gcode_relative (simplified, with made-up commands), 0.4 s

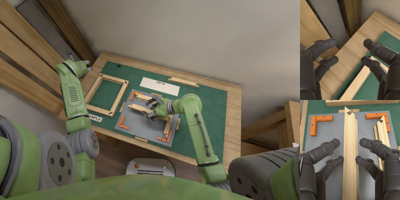R 385 27 98, 20 66 -72, 96 -29 0, 33, tips 18 -24 147, 18 24 147, -18 17 147, -18 -19 148. L 610 425 144, 67 29 -68, 40 -92 0, 44, tips 18 30 146, 18 -30 147, -18 -30 147, -18 30 147. Base. Head 3 62. Camera 96 4 751, 47 2 -88, 5 -100 0

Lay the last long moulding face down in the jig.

T1 G91 G1 X-69.6 Y22.1 Z-8.7 A-0.3 B-0.2 C0.7 S32.4
T2 G91 G1 X0.0 Y0.0 Z0.0 A0.0 B0.0 C0.0 S44.3
